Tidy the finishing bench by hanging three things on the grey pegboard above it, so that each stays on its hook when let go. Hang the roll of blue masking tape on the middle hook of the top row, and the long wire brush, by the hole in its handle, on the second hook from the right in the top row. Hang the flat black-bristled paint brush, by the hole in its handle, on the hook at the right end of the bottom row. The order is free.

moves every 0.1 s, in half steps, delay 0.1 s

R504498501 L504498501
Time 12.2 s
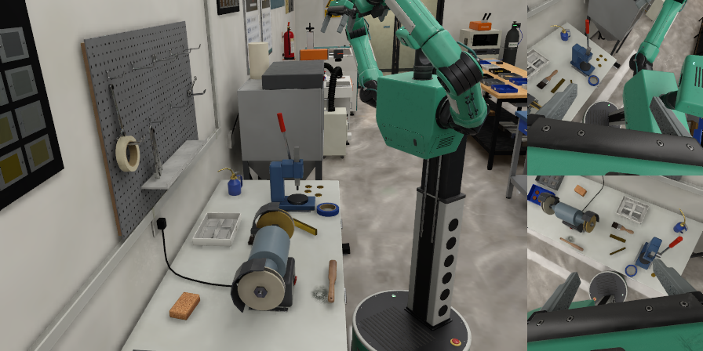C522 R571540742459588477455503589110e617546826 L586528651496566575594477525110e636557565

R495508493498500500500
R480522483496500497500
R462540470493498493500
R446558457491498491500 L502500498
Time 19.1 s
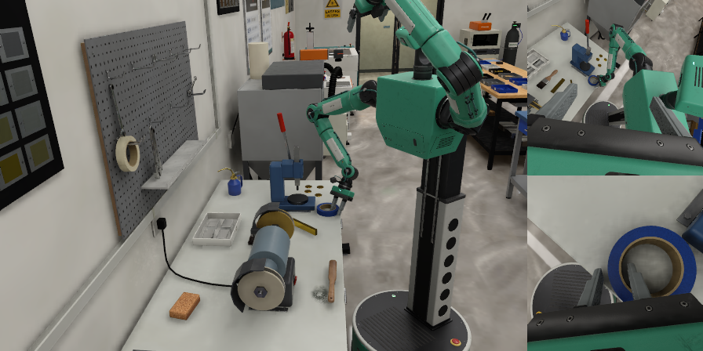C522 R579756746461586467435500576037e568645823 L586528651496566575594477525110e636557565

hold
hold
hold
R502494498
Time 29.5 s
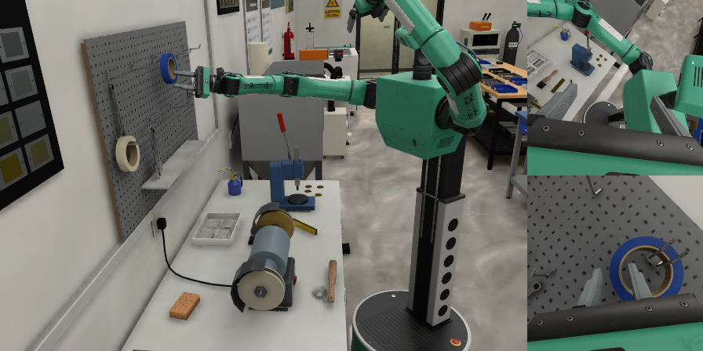C522 R417568665407479468503413550038e525593755 L586528651496566575594477525110e636557565

R583540472499488480500
R584558466498484471500
R585570462499482467500
R587574461501482466500
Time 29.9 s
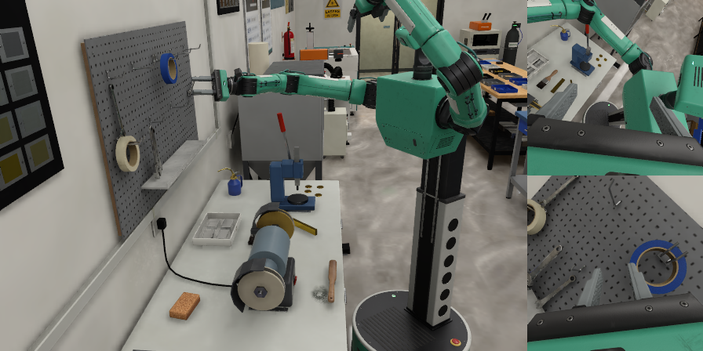C522 R434576660408491462488415551038e526593764 L586528651496566575594477525110e636557565

R587576463502482464518
R589580461502484464500
R589582463501484466500
R586582465503486466500
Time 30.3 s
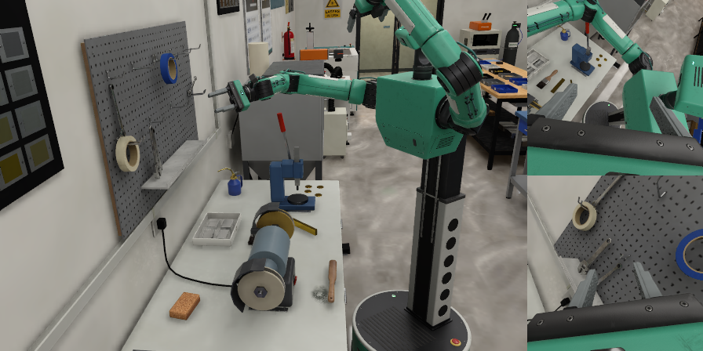C522 R452592652414514451461421547056e527593768 L586528651496566575594477525110e636557565

R584582464503486466500
R586584465503488468500
R586586467505488468500
R584584466507490471500
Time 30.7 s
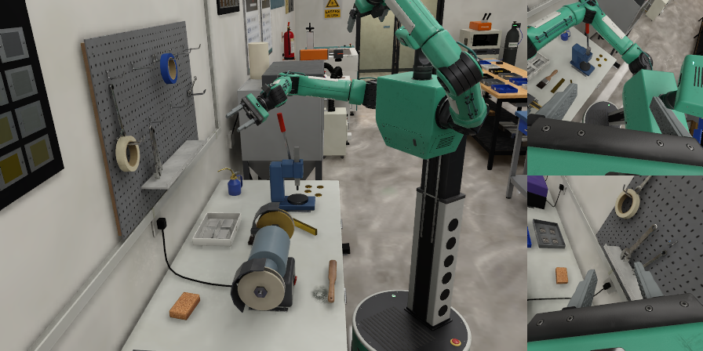C522 R469610645425534443438432541056e527595768 L586528651496566575594477525110e636557565

R582586468507490471500
R582586468507492471500
R580586470506492473500
R578588469506492475500
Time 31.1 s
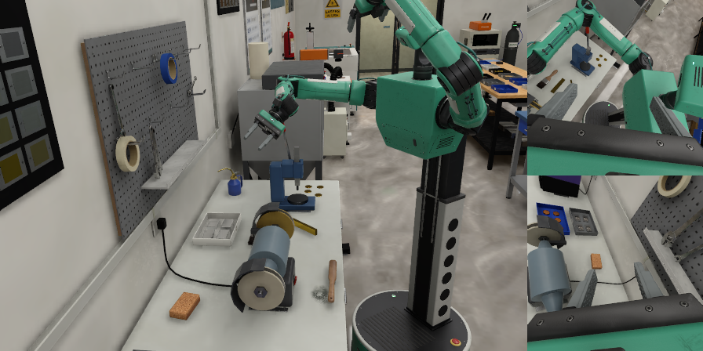C522 R487629638438552441423446533056e525599764 L586528651496566575594477525110e636557565

R578590469506494475500e494526461
R577590471508496477500
R575592471508496477500
R573594473507496479500
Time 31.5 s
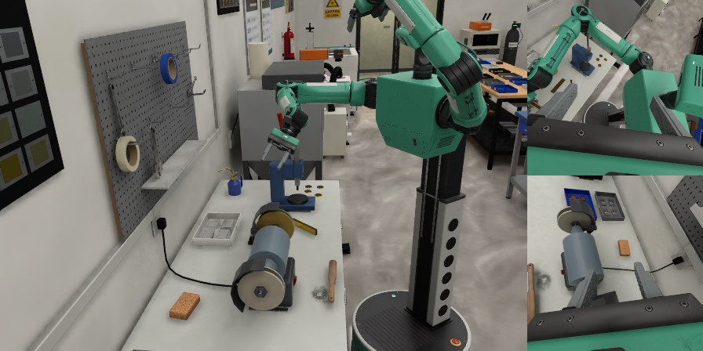C522 R502648631451564441413459528056e524605757 L586527651496566575594477525110e636557564

R571594472507496479500
R569594474507496481500
R567594474507498483500
R567594474504498484500
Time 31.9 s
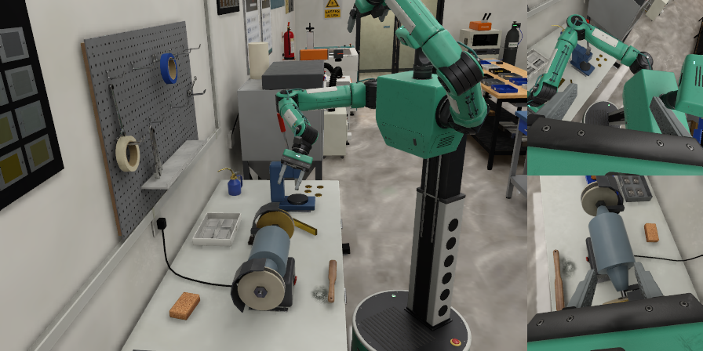C522 R517668625463574444407472523056e524614748 L586528651496566575594477525110e636557564

R567594474504498484500
R562596475504498484500
R561598475504498486500
R558598477502500488500
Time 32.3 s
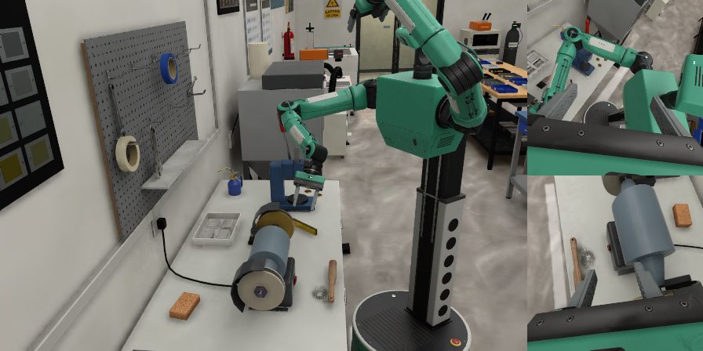C522 R530688620473580446404482521056e526625738 L586528651496566575594477525110e636557564

R556600476502500490500
R554600476500498490500
R552600476497498491500
R548600475495498491500
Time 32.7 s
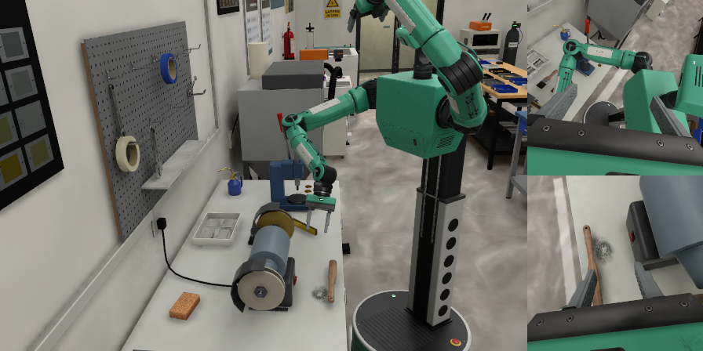C522 R542709614480582447403490521056e530639730 L586528651496566575594477525110e636557564

R546600475493498493500
R542598474491496493500
R538592477489496494500
R527572482488496496500
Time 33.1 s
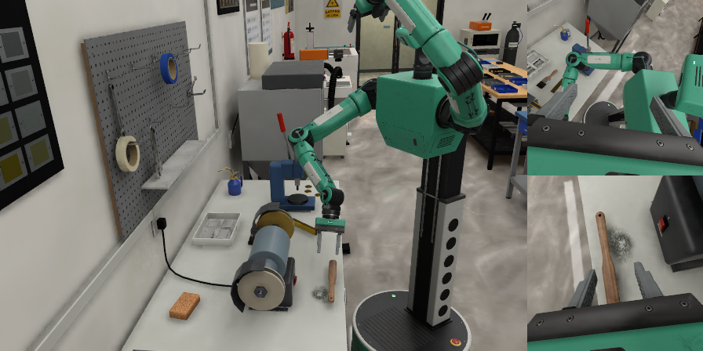C522 R552731608486581443402496519056e538653724 L586528651496566575594477525110e636557564

R520548489490496497500
R511522496
hold
hold
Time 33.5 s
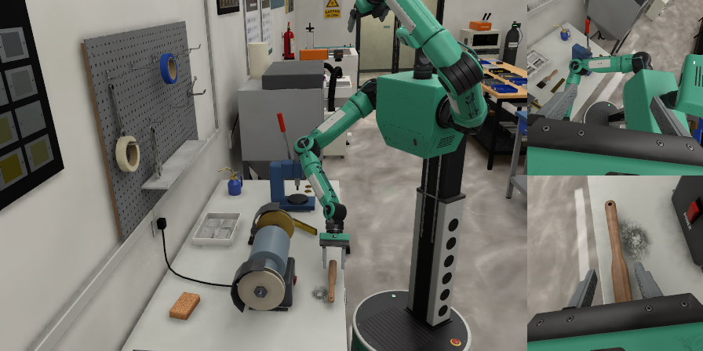C522 R556743605490578438401500517056e544662722 L586528651496566575594477525110e636557564

hold
hold
R500498502
R497498504
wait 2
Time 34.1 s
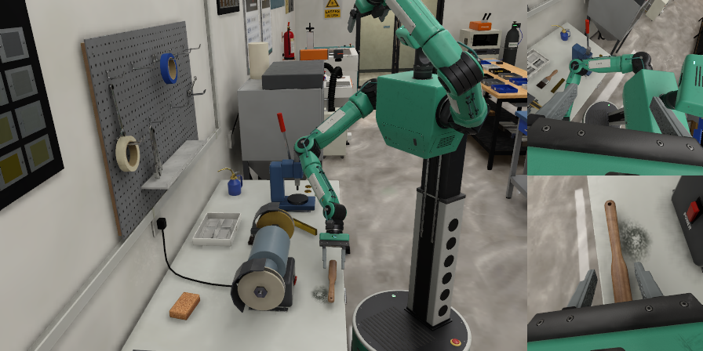C522 R555743605489578438401500517056e544662722 L586528651496566575594477525110e636557564

hold
R500520500
R498540498
R498550498500502500500
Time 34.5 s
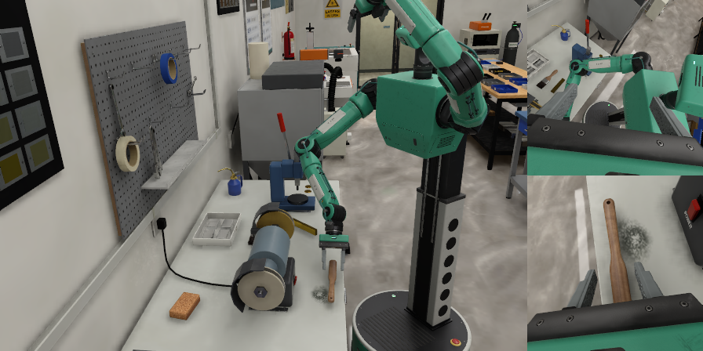C522 R555746605490578438401500517056e544662722 L586528651496566575594477525110e636557564

R496542497500502502490
R498532500
R500518500
R500508502
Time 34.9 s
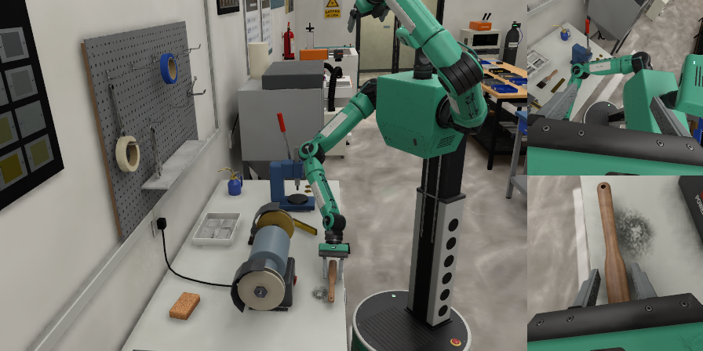C522 R554754604488578438402500518046e548667719 L586528651496566575594477525110e636557564

hold
R502498502
R502498502500500500474
hold
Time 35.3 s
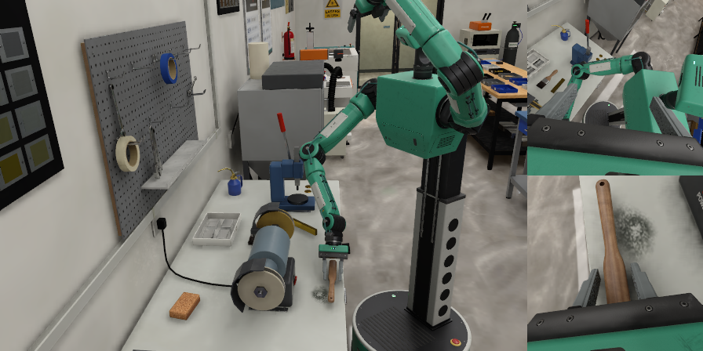C522 R554755604488578438402499518046e549667719 L586528651496566575594477525110e636557564

hold
hold
R502494502
R502480502
R502464502e485490506
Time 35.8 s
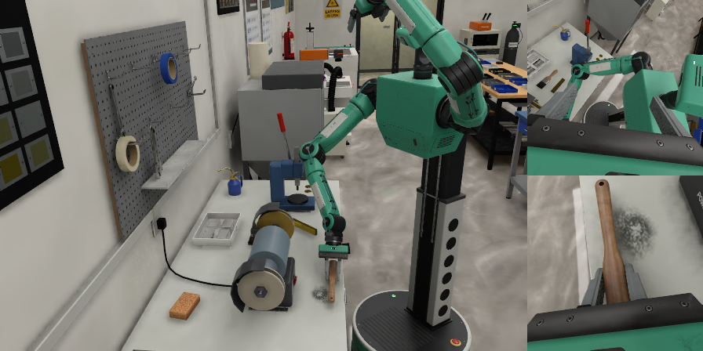C522 R554755604489578438402500518030e549667719 L586528651496566575594477525110e636557564

R502450502
R502444502
R502448502
R502462502
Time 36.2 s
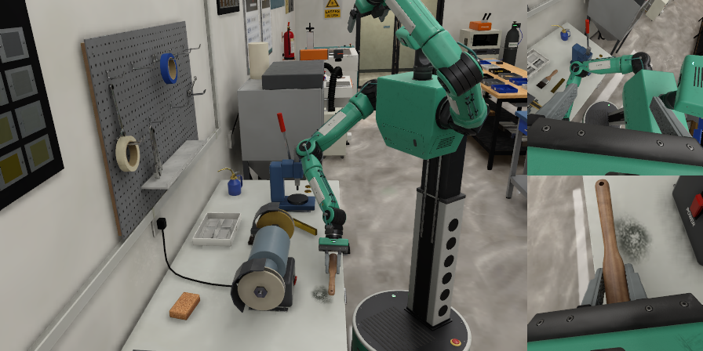C522 R554746604488578438402499518030e545664721 L586528651496566575594477525110e636557565

R502480502
hold
hold
hold
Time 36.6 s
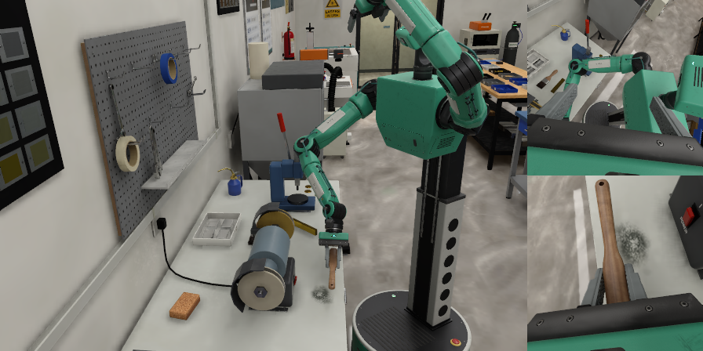C522 R555741604488578438402499518030e543661721 L586528651496566575594477525110e636557565

R491476509502502502500
R477452519505502507500
R465426527508504511500
R458410534512508514500
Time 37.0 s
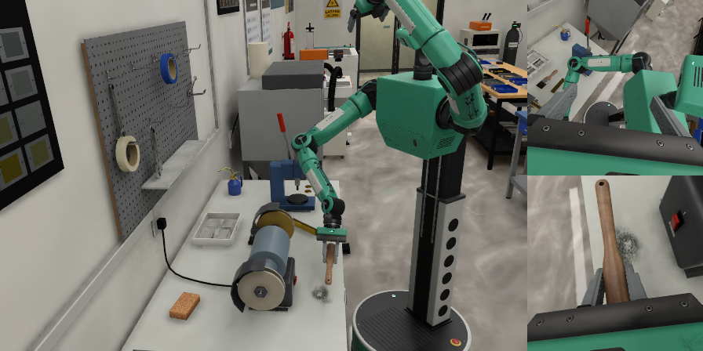C522 R551735606485579440402496519030e541658723 L586528651496566575594477525110e636557565

R456400538512512512500
R456398538511514508500
R456398538509516505500
R455398540508518503500
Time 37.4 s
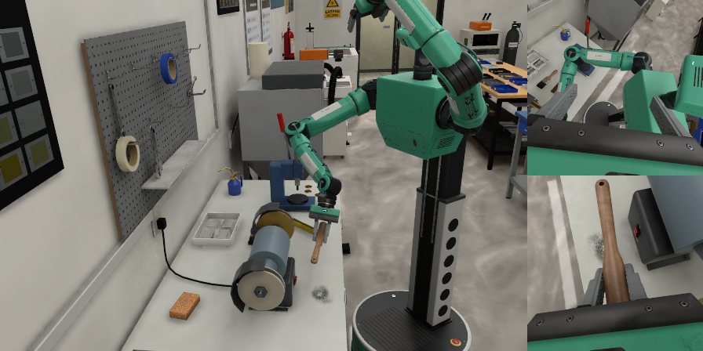C522 R542715614474582449404487526030e533644727 L586528651496566575594477525110e636557565

R457398542506522501500
R459398542504524501500
R457396544502526500500
R459398544500526498500
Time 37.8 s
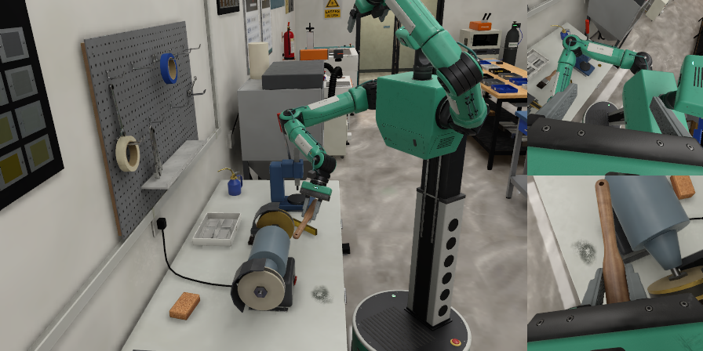C522 R533694622466584457410484540030e528631733 L586528651496566575594477525110e636557565

R459398544498528498500
R459398544498528498500
R459398544498530500500
R459398544496532499500
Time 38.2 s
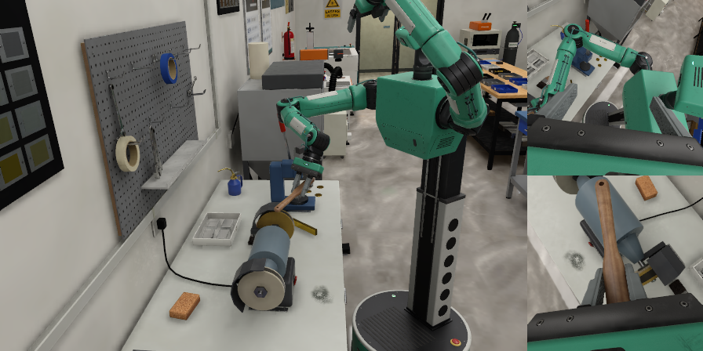C522 R523673631459584464420486558030e525620741 L586528651496566575594477525110e636557565

R459400544494532499500
R457400546494532499500
R456400548494534501500
R458402548494534501500
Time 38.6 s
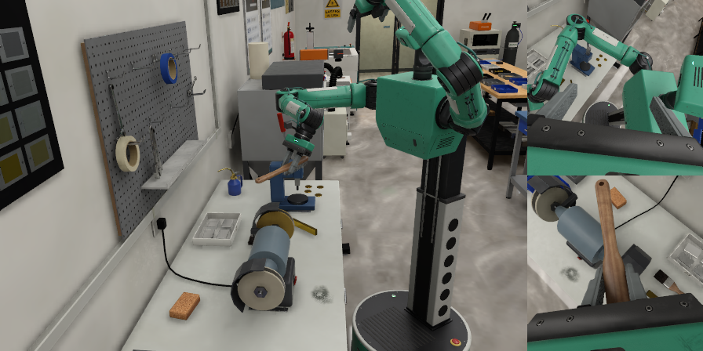C522 R514652641452583471435489575030e524610747 L586528651496566575594477525110e636557565

R456400548491534503500
R456400548490534502500
R454400550489536504500
R454402552491536505500
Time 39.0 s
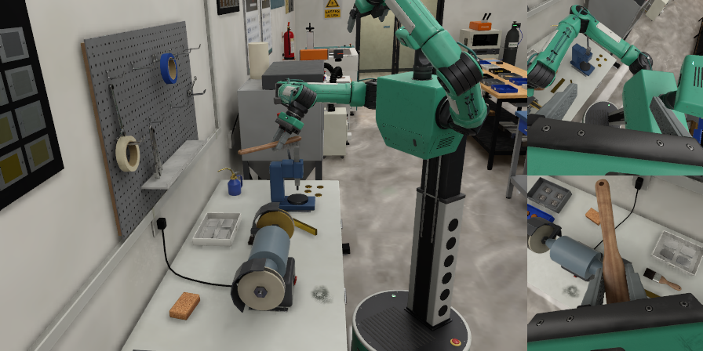C522 R504632650444580478456494590030e524602753 L586528651496566575594477525110e636557565

R454404552491534507500
R452404551489534508500
R451404553488536510500
R451404555490536511500
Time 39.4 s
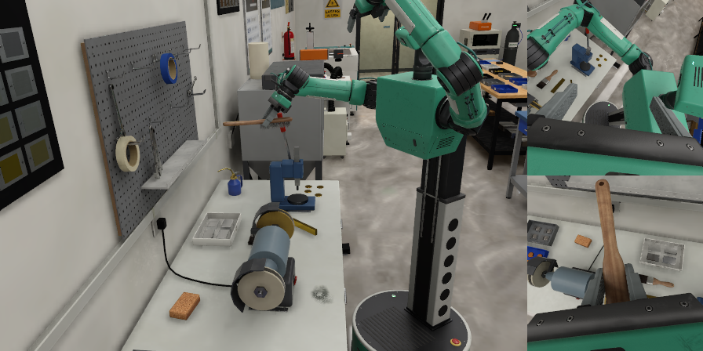C522 R494612661436576488480499598030e525594757 L586528651496566575594477525110e636557565

R449406555490534513500
R447406555490534515500
R447406557492534515500
R447410557493534517500
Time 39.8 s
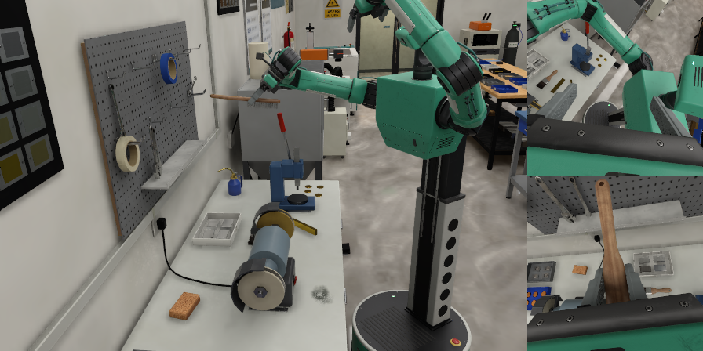C522 R482592672428569500506506600030e527586760 L586528651496566575594477525110e636557565

R445412558493534519500e512460502
R440412560495532521500
R440412562496532524500
R440416562500530524500
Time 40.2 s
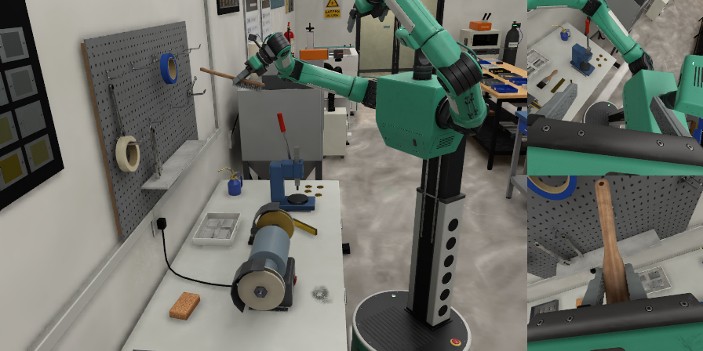C522 R469574685421560515528513595030e530578761 L586528651496566575594477525110e636557565

R438422561502528525500
R441428558505526523500
R455444544505520519500
R469460530504514515500
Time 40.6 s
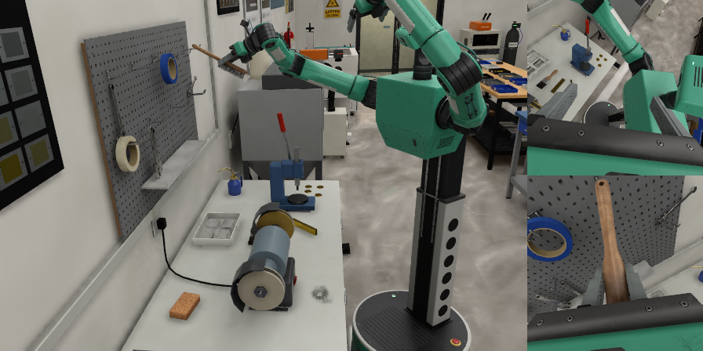C522 R456559697417546532544517588030e532572759 L586528651496566575594477525110e636557565

R485480516503508509500
hold
hold
hold
hold
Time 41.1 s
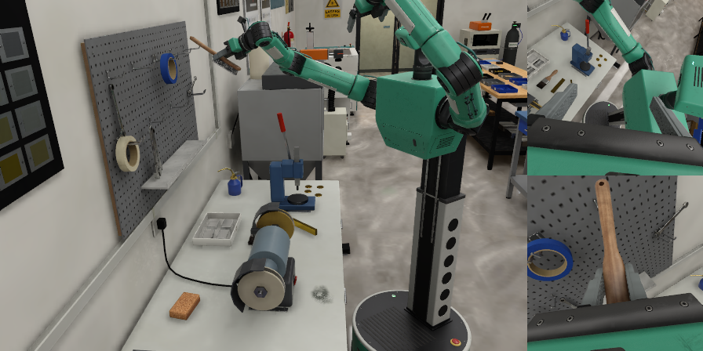C522 R452556700417541537548518586030e532570758 L586528651496566575594477525110e636557565

hold
R506498499
hold
R506498499
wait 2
